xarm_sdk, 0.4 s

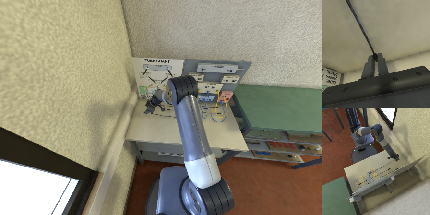R 550 338 811, 1 50 -87, -100 3 0, 11. Camera 20 163 1486, 66 7 -75, 11 -99 0
arm.set_servo_cartesian([550.0, 338.4, 811.5, -180.0, 29.8, -91.6])
arm.set_gripper_position(84)

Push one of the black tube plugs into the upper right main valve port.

arm.set_servo_cartesian([517.3, 331.8, 905.3, -180.0, 29.8, -106.0])
arm.set_gripper_position(0)
